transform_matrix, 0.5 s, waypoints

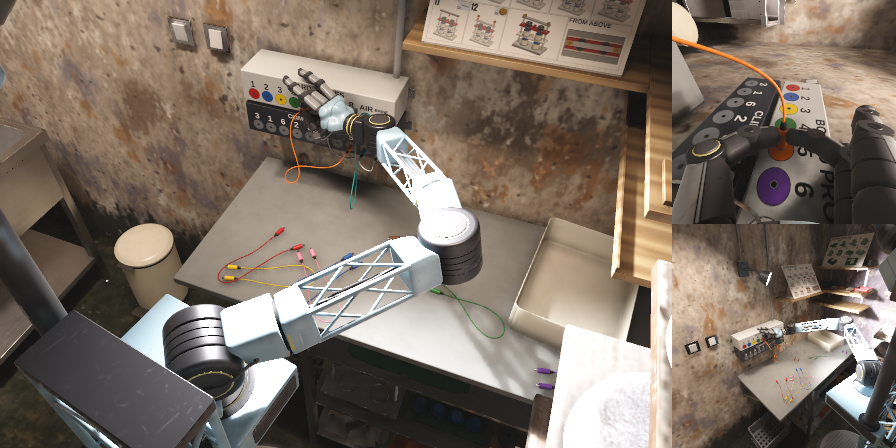R 819 298 355, 15 98 -14, -1 14 99, 4, tips 0 -16 157, 30 101 174, 0 11 159, -30 94 176. Base. Camera -250 -486 1239, 59 37 -72, 52 -85 -2
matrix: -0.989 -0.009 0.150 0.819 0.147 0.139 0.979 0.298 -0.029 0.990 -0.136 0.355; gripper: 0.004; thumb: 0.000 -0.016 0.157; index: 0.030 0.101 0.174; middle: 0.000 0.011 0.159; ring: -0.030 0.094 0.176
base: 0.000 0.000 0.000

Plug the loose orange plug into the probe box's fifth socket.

matrix: -0.989 -0.008 0.151 0.818 0.148 0.139 0.979 0.299 -0.029 0.990 -0.136 0.356; gripper: 0.000; thumb: 0.000 -0.014 0.155; index: 0.030 0.114 0.166; middle: 0.000 0.007 0.155; ring: -0.030 0.115 0.164
base: 0.000 0.000 -0.001
